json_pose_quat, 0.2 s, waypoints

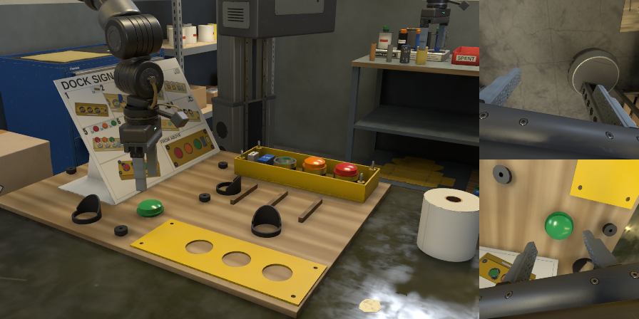R 302 -646 94, 0 1 -100, 68 -73 0, 70. L 321 462 284, 0 0 -100, 0 -100 0, 110. Base. Camera 1095 -1083 458, -71 62 -34, 66 75 0
{"right": {"position": [0.302, -0.646, 0.094], "rotation": [0.002, -0.930, -0.367, -0.002], "gripper": 0.070}, "left": {"position": [0.321, 0.462, 0.284], "rotation": [0.000, 1.000, 0.000, 0.000], "gripper": 0.110}, "base": [0.000, 0.000, 0.000]}

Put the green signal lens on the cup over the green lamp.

{"right": {"position": [0.303, -0.644, 0.094], "rotation": [0.002, -0.931, -0.365, -0.002]}}
